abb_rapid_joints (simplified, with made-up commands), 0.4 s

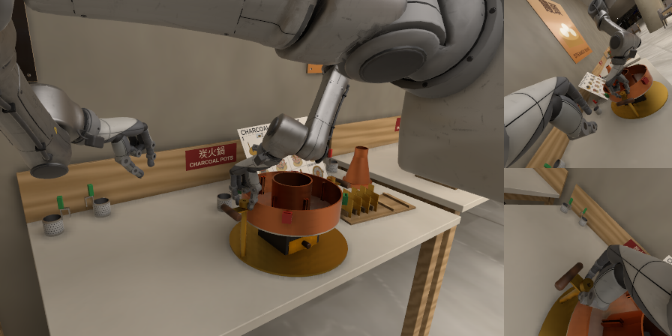R joints 91 17 -121 106 29 -60 128, 543 104 172, -1 0 -100, 97 25 -1, 14, tips 15 29 134, 16 71 135, 7 47 80, -11 43 72. L joints 57 92 -97 103 9 37 55, 547 360 318, 18 -39 -91, -38 82 -42, 8, tips 16 -33 134, 17 -67 136, 7 -47 80, -11 -43 71. Torso joints 864. Base. Camera -161 586 577, 76 -55 -34, -57 -82 3
T_ROB_R: MoveAbsJ [90.5,16.5,-121.2,106.5,29.3,-59.6,127.8], v10, fine, tool0;
T_ROB_R: g_MoveTo 13.8;
T_ROB_R: Set_thumb [15.0,29.1,134.1];
T_ROB_R: Set_index [16.1,70.9,135.4];
T_ROB_R: Set_middle [6.6,47.2,80.1];
T_ROB_R: Set_ring [-10.6,43.1,71.6];
T_ROB_L: MoveAbsJ [57.5,91.7,-96.5,102.7,9.5,36.9,54.9], v10, fine, tool0;
T_ROB_L: g_MoveTo 7.9;
T_ROB_L: Set_thumb [15.7,-33.0,134.2];
T_ROB_L: Set_index [16.6,-67.4,135.7];
T_ROB_L: Set_middle [7.1,-46.9,79.8];
T_ROB_L: Set_ring [-10.7,-43.4,70.9];
Set_torso [863.9];
Set_base [0.0,0.0,0.0];

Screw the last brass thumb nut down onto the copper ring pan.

T_ROB_R: MoveAbsJ [89.5,14.7,-118.1,106.2,36.3,-68.3,133.8], v40, fine, tool0;
T_ROB_R: g_MoveTo 11.0;
T_ROB_R: Set_thumb [15.0,29.9,134.0];
T_ROB_R: Set_index [16.1,67.0,134.5];
T_ROB_R: Set_middle [6.5,47.0,79.7];
T_ROB_R: Set_ring [-10.7,43.1,71.3];
T_ROB_L: MoveAbsJ [57.6,91.7,-96.5,102.8,9.4,36.9,55.0], v10, fine, tool0;
T_ROB_L: g_MoveTo 7.7;
T_ROB_L: Set_thumb [15.7,-33.3,133.8];
T_ROB_L: Set_index [16.5,-67.2,135.7];
T_ROB_L: Set_middle [7.0,-46.9,79.9];
T_ROB_L: Set_ring [-10.7,-43.6,70.5];
Set_base [0.1,-0.1,0.0];
